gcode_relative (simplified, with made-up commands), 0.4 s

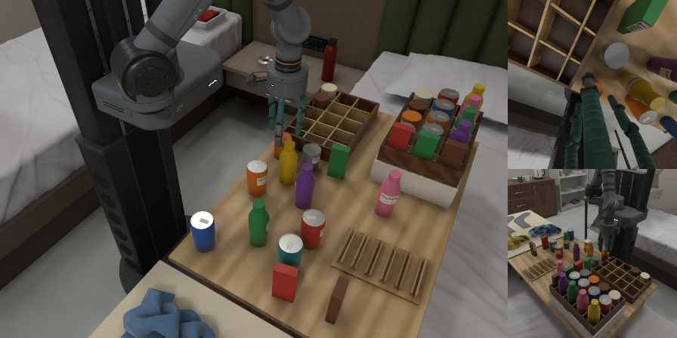R 334 176 885, 0 -1 -100, 96 -28 0, 69. Base. Camera 719 -603 1562, -38 62 -69, 85 53 0

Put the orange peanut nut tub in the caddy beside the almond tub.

G91 G1 X-0.7 Y0.5 Z-21.6 A-0.2 B0.2 C-0.1 S27.3
